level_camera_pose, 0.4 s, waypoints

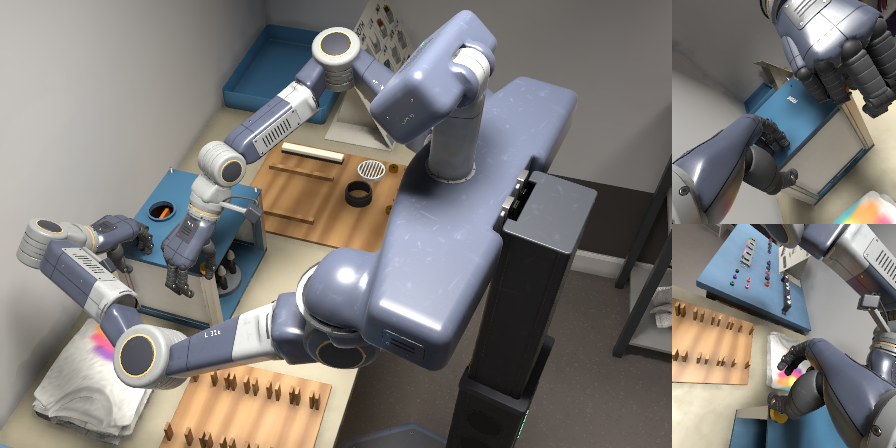R -262 1039 853, 0 100 0, -64 0 -77, 36, tips 18 21 124, 23 72 125, 6 72 125, -10 40 66, -21 39 60. L -391 1049 921, 11 97 19, -53 22 -82, 35, tips 15 -22 124, 21 -72 126, 4 -72 125, -12 -72 121, -27 -73 109. Base. Camera 2055, 0 72 69, 100 0 0
R434760463500600500436500423036t500500500i500500500m500500500r500500500l500500500 L402762480511597519447522418035t500500500i500500500m500500500r500500500l500500500 B500500500

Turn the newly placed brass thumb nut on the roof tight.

R429760467501600500436500423034t494502500 L402764480511598517447521418034i500501500m499501500
